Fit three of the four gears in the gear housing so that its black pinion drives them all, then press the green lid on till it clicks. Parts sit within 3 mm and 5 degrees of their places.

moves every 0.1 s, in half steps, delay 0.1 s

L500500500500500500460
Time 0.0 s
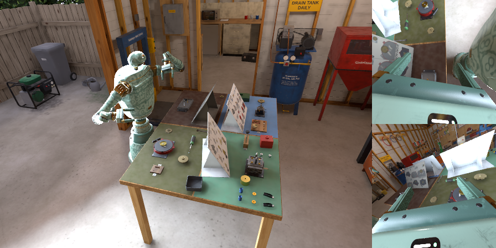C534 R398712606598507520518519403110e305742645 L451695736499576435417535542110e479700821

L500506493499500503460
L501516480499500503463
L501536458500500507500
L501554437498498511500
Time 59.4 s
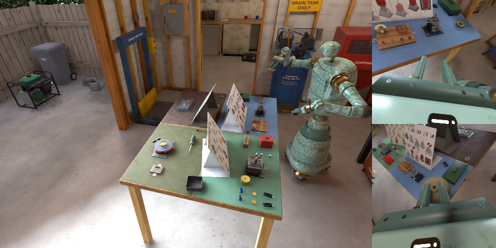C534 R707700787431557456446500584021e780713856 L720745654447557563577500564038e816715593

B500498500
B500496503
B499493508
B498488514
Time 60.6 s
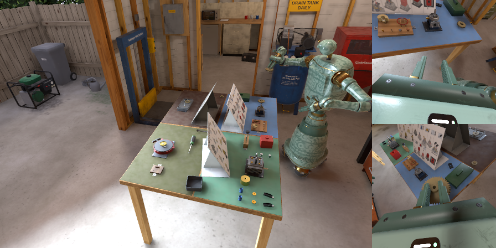C534 R701700787441557444431500573021e757713869 L738745659436557552563500577038e846715620

B496454551
B496452554
B496449558
B496447560
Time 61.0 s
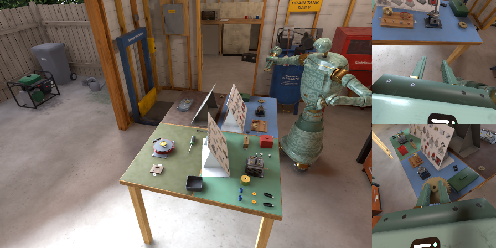C534 R695700786450557435421500561021e737713876 L752745665429557541550500587038e866715645

B496445561
B496444562
B496443564
B496442565
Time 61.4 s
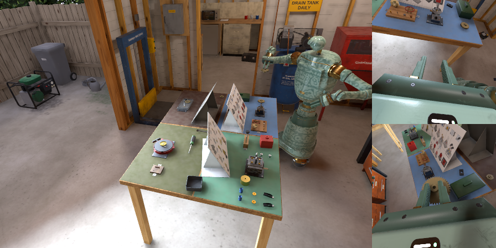C534 R689700783463557427410500545021e713713880 L768745676422557527533500594038e884715678

B496442565
B496442565
B496443565
B496443564
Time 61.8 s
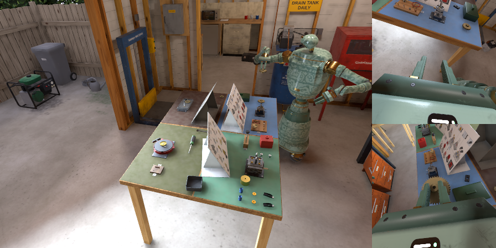C534 R683700780479557421403500526021e687713879 L781745690419557511514500599038e895715715

B496444562
B496446560
B496448558
B496450557
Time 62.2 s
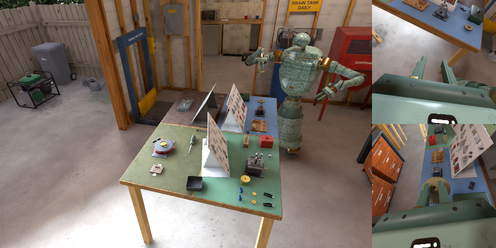C534 R678700775494557418400500507021e664713874 L792745706418557496495500600038e898715751

B496453553
B496455550
B496458547
B497462543
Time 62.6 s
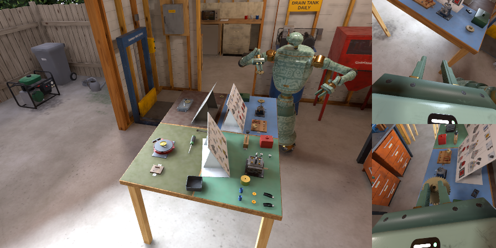C534 R675700771506557418400500493021e649713868 L798745718420557484481500598038e897715774

B497465540
B497469535
B497473530
B497477526
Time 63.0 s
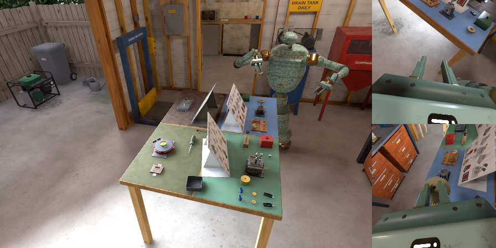C534 R673700767516557420402500481021e636713861 L801745730422557474469500595038e893715797

B498482521
B499486516
B499490511
B499494506
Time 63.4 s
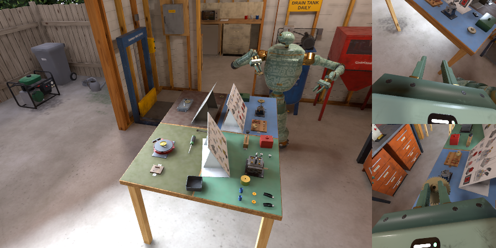C534 R672700765521557421403500474021e628713855 L802745737424557469462500593038e889715811

B500496501
B501492498
B503483495
B504472492
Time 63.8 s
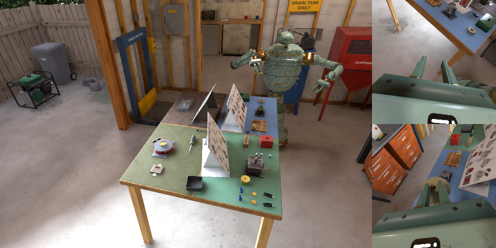C534 R671700765521557421404500474021e626713856 L801745738424557468462500592038e887715812

B506463490
B507456488
B508449486
B508443484
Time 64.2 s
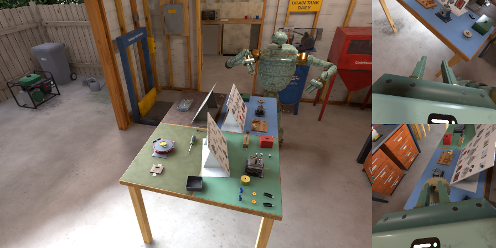C534 R649700772519557420403500477021e605713866 L778745740423557471465500594038e864715811

B508440483
B509438483
B509437483
B509438483
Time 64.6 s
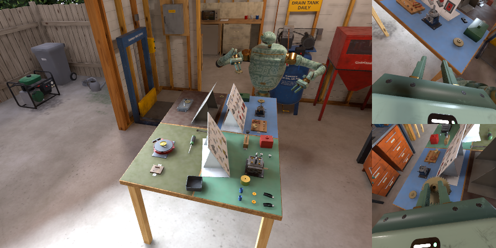C534 R622700783515557419402500481021e585713877 L750745745422557475469500595038e842715812

B509442484
B508446485
B507452487
B506460489
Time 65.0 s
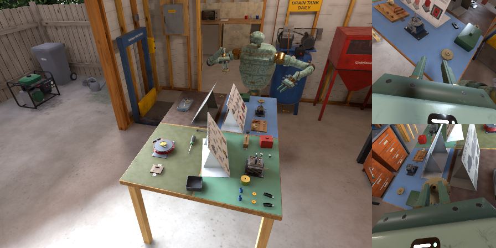C534 R589700797511557419401500487021e556713894 L715745752421557479474500597038e809715814

B505469491
B503478494
B502488497
hold
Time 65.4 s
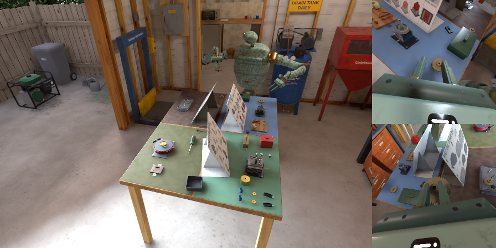C534 R575700804509557419401500489021e546713900 L700745756420557481477500597038e797715816

hold
hold
hold
hold
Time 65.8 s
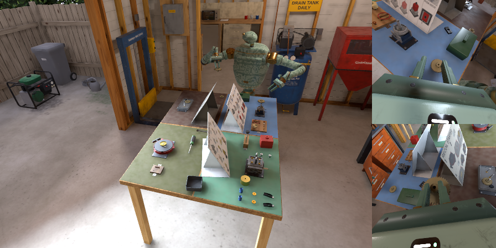C534 R576700804509557419401500489021e546713900 L700745756420557481477500597038e797715816

L494510505501498498527
L486526511501498496500
L473548521502496494500
L461564526502492492500
